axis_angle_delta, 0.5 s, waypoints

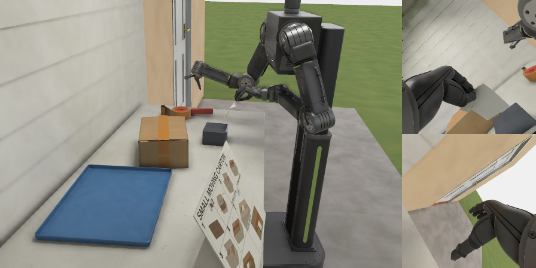R 429 -556 172, -17 -41 -89, 17 -91 38, 81, tips 13 -10 103, 18 89 104, 4 89 105, -11 90 102, -24 88 86. L 244 -65 232, 72 -20 -67, -65 17 -74, 0, tips 13 -33 104, 17 -41 105, 4 -43 105, -10 -40 101, -24 -40 92. Base. Camera 434 1553 746, -1 -92 -40, -100 1 1

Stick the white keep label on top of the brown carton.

right position: 0.1 0.1 0.0; rotation: -0.53 0.85 -0.04 0.1; thumb: 0.0 0.0 0.0; middle: 0.0 0.0 0.0; ring: 0.0 0.1 0.0; little: 0.0 0.1 -0.1
left position: 15.3 7.8 5.3; rotation: -0.05 -0.05 -1.00 37.6; thumb: 0.3 -1.1 -0.4; index: 0.0 0.9 -0.4; middle: 0.0 0.3 -0.2; ring: 0.0 0.0 0.0; little: 0.0 -0.1 0.0
base: 0.0 0.0 0.0
